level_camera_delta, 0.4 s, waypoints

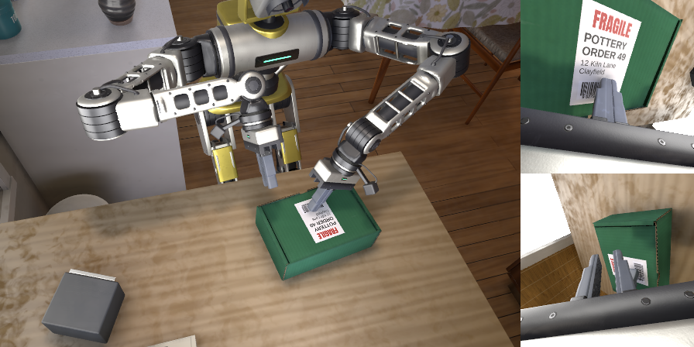R 65 754 534, 26 74 -62, -28 67 69, 18. L 178 855 539, -40 86 -32, -80 -50 -33, 0. Base. Camera 952, 5 81 59, 100 -6 0

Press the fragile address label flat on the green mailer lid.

R500500499500500500540 L504489503500500500540 B500500500
